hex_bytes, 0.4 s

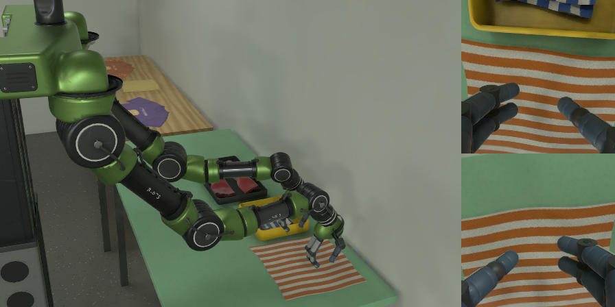R 309 917 1211, -2 100 0, -94 -2 -33, 40, tips 0 -29 146, 12 28 147, -12 28 147. L 239 917 1397, -2 100 -1, 94 2 35, 39, tips 0 29 146, 12 -27 147, -12 -28 147. Base. Camera 1014, 1 43 90, 100 -3 0

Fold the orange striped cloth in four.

7FB7F388F8037F9800AFA80080080080080080080080080080D81888D80480280FB0C8008008008008008008008008007FE7FC800
